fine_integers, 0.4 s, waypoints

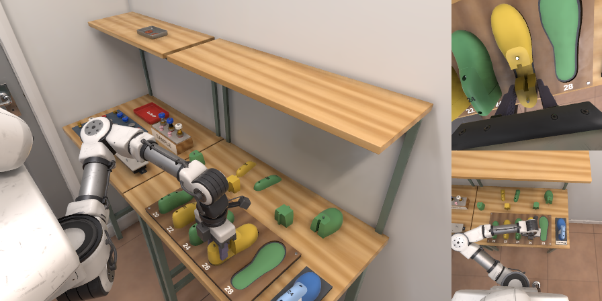R 536 -67 50, 0 0 -100, -6 -100 0, 41. Base. Camera 228 -512 765, 51 63 -59, 75 -66 -6
53577,-6713,4966,-31392,881,-50,4111,0,0,0

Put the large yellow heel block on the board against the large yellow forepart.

53695,-6707,3925,-31356,880,-41,5619,-1,-5,-1
